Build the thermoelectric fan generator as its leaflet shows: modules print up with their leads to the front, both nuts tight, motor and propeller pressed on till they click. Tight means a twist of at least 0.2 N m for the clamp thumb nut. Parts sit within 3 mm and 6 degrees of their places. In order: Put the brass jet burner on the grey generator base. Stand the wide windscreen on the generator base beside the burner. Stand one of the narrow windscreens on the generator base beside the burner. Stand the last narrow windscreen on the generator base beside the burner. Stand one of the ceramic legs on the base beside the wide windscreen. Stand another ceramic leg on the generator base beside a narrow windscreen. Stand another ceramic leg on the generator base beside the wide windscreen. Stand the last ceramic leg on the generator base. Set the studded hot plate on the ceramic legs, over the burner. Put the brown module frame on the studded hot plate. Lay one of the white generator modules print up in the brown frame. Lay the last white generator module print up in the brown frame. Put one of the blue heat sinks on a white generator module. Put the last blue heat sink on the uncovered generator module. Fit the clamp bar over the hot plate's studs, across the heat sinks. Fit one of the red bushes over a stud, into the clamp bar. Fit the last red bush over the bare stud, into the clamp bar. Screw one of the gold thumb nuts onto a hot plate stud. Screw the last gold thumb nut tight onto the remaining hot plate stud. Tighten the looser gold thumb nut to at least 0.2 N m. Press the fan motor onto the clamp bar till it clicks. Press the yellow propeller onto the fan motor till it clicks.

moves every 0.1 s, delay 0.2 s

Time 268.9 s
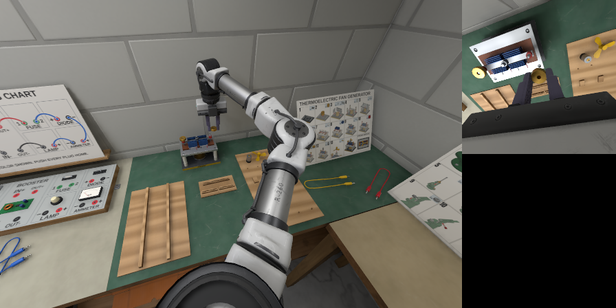C543 R481607403500600500597500525025e533564330

R495512506500495500500
R498510503
R500507501501499500500
R501504500
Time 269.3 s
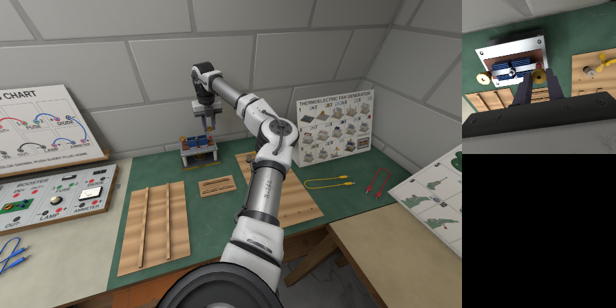C543 R479611405500600500595500531025e528566332

hold
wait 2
R499501500
R499503499
R500505499
